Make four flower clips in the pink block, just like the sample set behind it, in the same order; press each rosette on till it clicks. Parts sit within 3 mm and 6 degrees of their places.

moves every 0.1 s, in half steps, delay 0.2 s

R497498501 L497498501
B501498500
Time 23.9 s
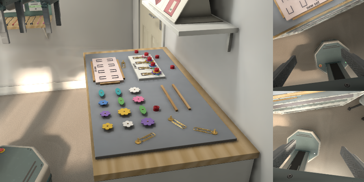C528 R381578510500600500491500400128e362526429 L393594598500600500491500400128e400545680

B505493499
B511485498
B517477498
B522469497
B527463496
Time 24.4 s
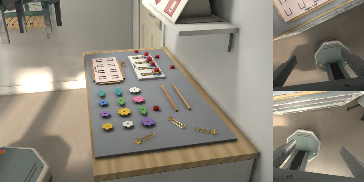C528 R383578507500600499491499400128e363526426 L396594594500600500491500400128e402545677

B531458496
B534453496
B536449495
B538446494
B540444494
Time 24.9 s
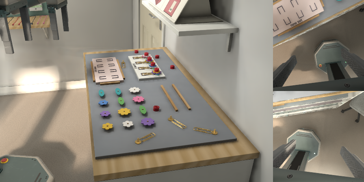C528 R397578481500600500489500401128e375526403 L410594568500600500489500401128e417545653

B541443494
B541444494
B540445494
B538447495
B536450495
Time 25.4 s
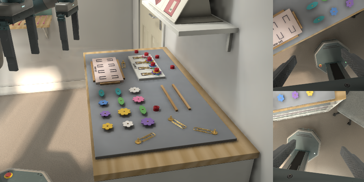C528 R414578446500600500487500401128e389526369 L429594533500600500487500401128e437545618

B533454495
B529460496
B524466497
B520472497
B515479498
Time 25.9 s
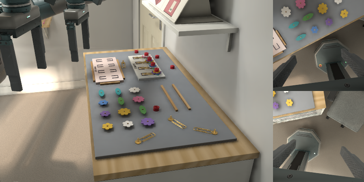C528 R427579417500600500485500401128e402526340 L444594504500600500486500401128e454545588

B510487499
hold
hold
hold
hold
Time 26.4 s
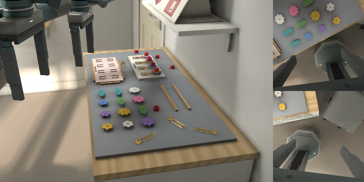C528 R431578408500600500485500401128e407526329 L449594495500600500485500401128e460545577

hold
hold
hold
hold
hold
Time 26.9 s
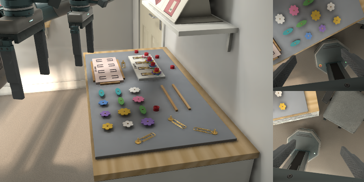C528 R431578408500600500485500401128e406526329 L449594495500600500485500401128e460545577

L520506494499500497460
L545516484499500493460
L580528472498498490460
L602534462498498486460
L618540457497496483460
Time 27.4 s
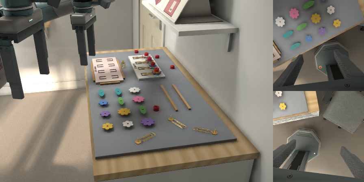C528 R431578409500600500485500401128e406526329 L453596494502600500485500401088e461546576

L625542456498498481468
L628542455498498481500
L630542456496498480500
L630542456496496480500
L630542456497496479500e518526458
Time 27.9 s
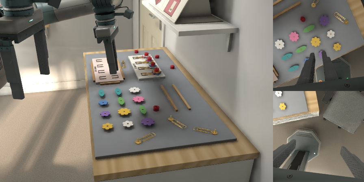C528 R431578409500600500485500401128e407526329 L478604485512599499487500401020e465553570

L630542456497498479500e518524453
L630540456497498479500e518524449
L630540456498498481500e518528444
L630542456498498481500e517528442
L630540456497498479500e516526439
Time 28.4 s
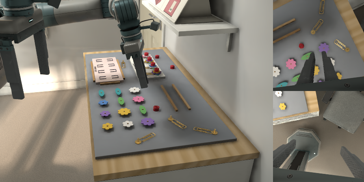C528 R431578409500600500485500401128e407526329 L506614475525597497489500401020e469559560

L630540456497498479500
L628540455497498479500
L629540453497498479500
L630540456499496479500
L627544457498496481500e506530408
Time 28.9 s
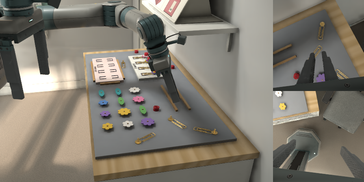C528 R431578408500600500485500401128e406526329 L534623466537593497491500400020e473564547

L619552459498498481500
L606562464498498481500
L577566473
L547562485498500490500
L521542492
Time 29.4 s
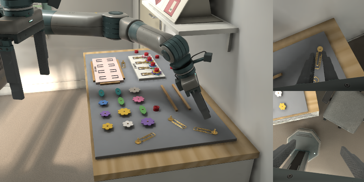C528 R431578408500600500485500401128e406526329 L559634457547588497493500400020e474571528

hold
L499504502499500497500
hold
hold
hold
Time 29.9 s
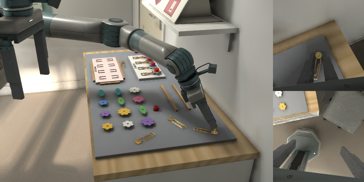C528 R431578408500600500485500401128e406526329 L563641456550587496493500400020e474577523

hold
hold
L496494503
hold
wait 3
L503510504500502500500
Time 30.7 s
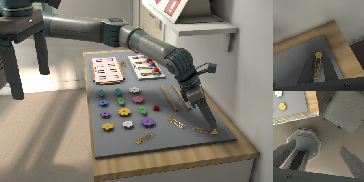C528 R431578408500600500485500401128e406526329 L563641456550587496493500400020e474577523

L509524504500506500500
L512532503
L513530502500504500500
L506520501
hold
hold
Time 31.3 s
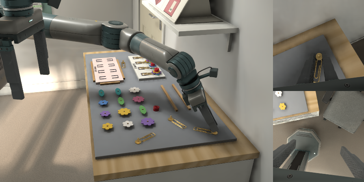C528 R431578408500600500485500401128e406526329 L565646456550587495490500400020e473580522

hold
L498498504500500500480
hold
hold
hold
hold
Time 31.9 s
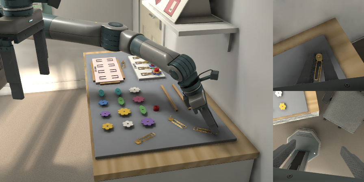C528 R431578408500600500485500401128e406526329 L566647456550587495490500401020e473581521

hold
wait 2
L497472501
L493446501e504466500
L477414498e504454515
L453404495e506446529
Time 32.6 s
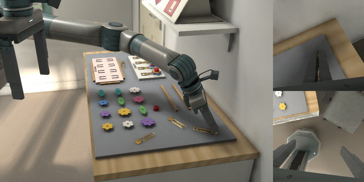C528 R431578408500600500485500401128e406526329 L566647456549587495490500401004e473580521

L420422501
L393456515500498500500
L388482548500494500500
L398494584499490502500
L413498612499488502500e484500621
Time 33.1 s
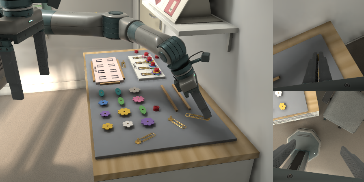C528 R431578408500600500485500401128e406526329 L555631456550586495490500400004e474571531

L423500625499488502500e478496625
L429500630501488503500e472494624
L430504633501488503500e464500620
L432500632501488503500e460504616
L432498632501488503500e455498613
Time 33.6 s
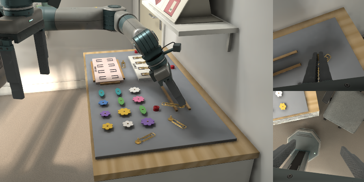C528 R431578409500600500485500401128e406526329 L536630476551586498497500400004e470570557

L432502632501486503500e449504611
L433502630501486503500e443502610
L433500630499486502500e437500609
Re504504502 L432500632500488500500e428498608
L432500632500488500500e420498608
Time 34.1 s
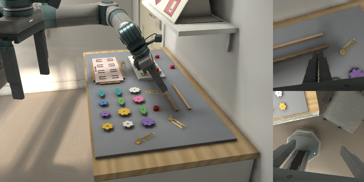C528 R431578409500600500485500401128e406526329 L523630503550586503507500400004e460570581

L433498630502488501500
L432500629501486503500
L432500627501486503500
L434498628500488500500
L434498628500488500500
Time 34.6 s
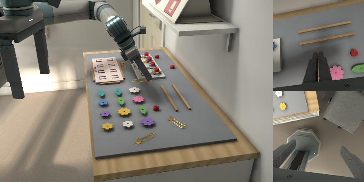C528 R431578409500600500485500401128e407526329 L509630531550586507515500401004e443570604

L432498627500488500500
L432498627502488501500
L432498627502486501500
L433498625502488501500
L432498627500488500500
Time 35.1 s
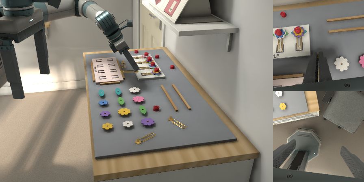C528 R431578409500600500485500401128e407526329 L495631558549586512524499403004e418569623

L432498627500488500500
L432498627500486500500e364490535
L433496625502486501500e365494526
Re502508501 L433498625502486501500e367496518
L433496625502488501500e370492511
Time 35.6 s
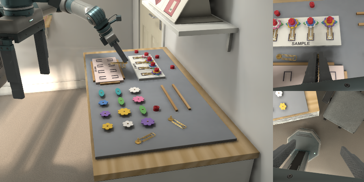C528 R431578409500600500485500401128e407526329 L481631585548586516533499406004e388566634

L432498627500488500500e372492503
L433504625500488500500e377494499
L437520618500488500500
L443538606502488501500
L458552578
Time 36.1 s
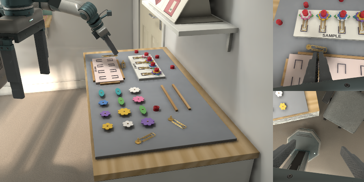C528 R431578409500600500485500401128e407527329 L467631612546587520541500409004e360565636

L473556547
L487540518
L493520505
hold
hold
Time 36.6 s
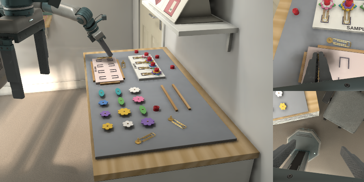C528 R431578409500600500485500401128e407527329 L459641627544587523546500411004e349564634

hold
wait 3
L500496496
hold
hold
hold
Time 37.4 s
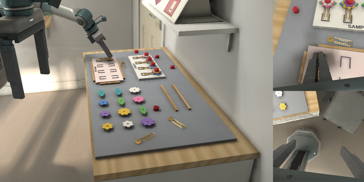C528 R431578409500600500485500401128e407527329 L459642627544587523546501411004e349564634

hold
L498498499498500499500
hold
hold
hold
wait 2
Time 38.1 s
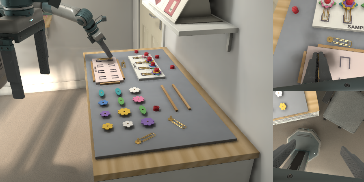C528 R431578409500600500485500401128e407527329 L459642627544587522546500411004e349564634

hold
L497500496
L497504496
L497508496500502500500
L498508499
L498508499
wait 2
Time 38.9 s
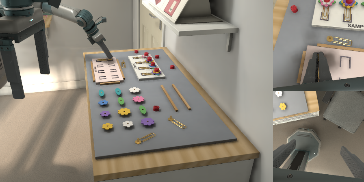C528 R431578409500600500485500401128e407527329 L459643627544587522545500411004e349564634

hold
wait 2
L498500499500500500510
hold
L498498499
hold
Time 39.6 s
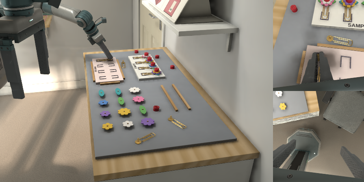C528 R431578409500600500485500401128e407527329 L459644627545587522545500411015e349564634

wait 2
L499476497e496508500
L504458497498500504500
L529452494489500523500
L557464487478500545500
L581486479471502561500
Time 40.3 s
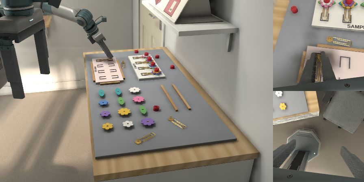C528 R431578409500600500485500401128e407527329 L459641627544587522545500411014e349564634

L588506473469502565505
L570522474475502552500
L545530480483502536500
L519524489491500518500
L504512495
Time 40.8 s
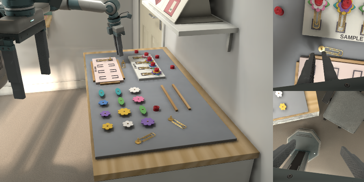C528 R432578409500600500485500401128e407527329 L474639624508600504544500410019e384566635

hold
hold
hold
hold
hold
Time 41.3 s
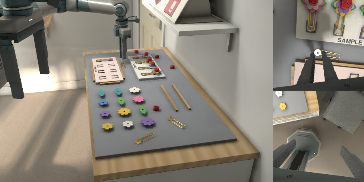C528 R431578409500600500485500401128e407527329 L477643623500600500544500410019e392568633

hold
hold
L497510501500498500500
L496524503500496500500
L495532502
L496530500
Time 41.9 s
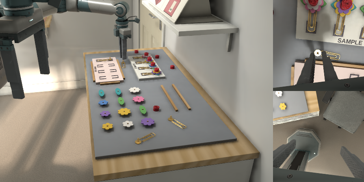C528 R431578409500600500485500401128e407527329 L477643623500600500545500410019e392568633

hold
L498508499
L498500499
hold
hold
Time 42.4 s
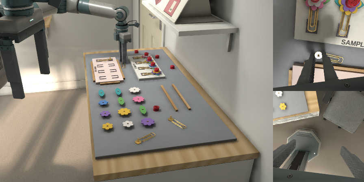C528 R431578409500600500485500401128e407527329 L476649624500600500546500411019e392568633

L498496499500500500480
hold
hold
hold
hold
hold
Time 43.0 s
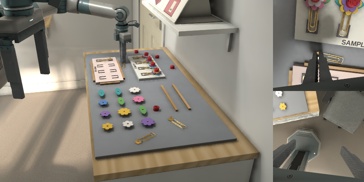C528 R431578409500600500485500401128e407527329 L476649624500600500546500411004e392568633

L497474496
L495452496500506500500
L488436488500528500500
L477438478500556500500
L471454468500578500500
L466474464500590500500
L464490463500594500500
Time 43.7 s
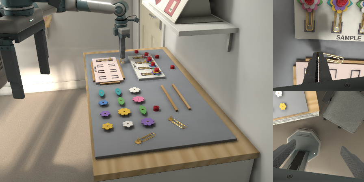C528 R431578409500600500485500401128e407527329 L475641622500600500533500406004e390567633

L463496462500594500500
L463498462500596500500
L463498462499596502500
L464504463499594502500
L466510464500590500500
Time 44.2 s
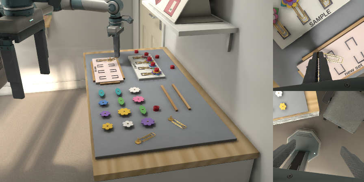C528 R431578409500600500485500401128e407527329 L468638615501600500467500406004e385566634

L472524471500572500500
L479532479500552500500
L488526488500530500500
L495514493
hold
